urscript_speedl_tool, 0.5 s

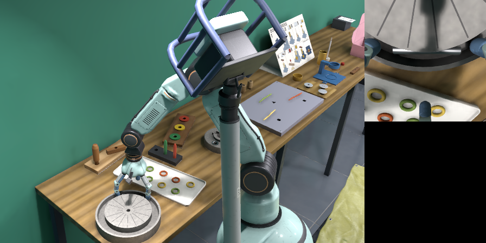R -139 1089 1198, -1 100 0, -81 -1 59, 115, tips 0 -65 147, 57 33 147, -57 33 147. Base. Camera 1140, 2 54 84, 100 -4 0

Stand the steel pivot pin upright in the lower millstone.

speedl(in_tool([-0.011, -0.017, 0.019, 0.01, 0.00, 0.18]), a=5)
rq_move(49)
set_thumb([0.000, 0.000, 0.000])
set_index([0.000, 0.000, 0.000])
set_middle([0.000, 0.000, 0.000])
set_base([0.000, 0.000, 0.000])
